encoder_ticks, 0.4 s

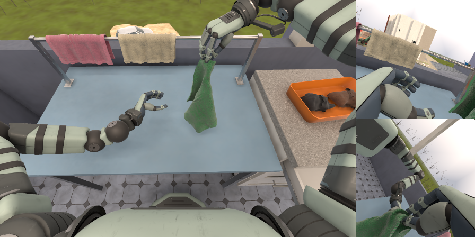R joints 125 30 57 68 -5 -87 -86, 495 -84 1213, -13 33 -93, -43 83 36, 2, tips 13 29 105, 18 43 106, 2 43 108, -10 39 103. L joints 91 54 49 129 -39 37 -37, 494 61 1027, 33 -90 -28, -94 -32 -10, 42, tips 12 -12 105, 18 -67 105, 4 -67 105, -11 -68 102. Torso joints 755. Base. Head 0 57. Camera 125 0 1475, 54 0 -84, 0 -100 0
3468,2392,2694,2822,1991,1063,1070,2,13,29,105,18,43,106,2,43,108,-10,39,103,3084,2658,2608,3520,1601,2466,1623,42,12,-12,105,18,-67,105,4,-67,105,-11,-68,102,755,0,0,2048,2048,2700

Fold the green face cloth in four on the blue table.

3467,2392,2694,2821,1990,1062,1070,0,18,68,82,14,17,91,4,28,98,-10,38,102,3068,2580,2648,3523,1609,2602,1692,42,13,-12,105,18,-67,105,4,-67,105,-11,-67,102,756,0,0,2048,2048,2700
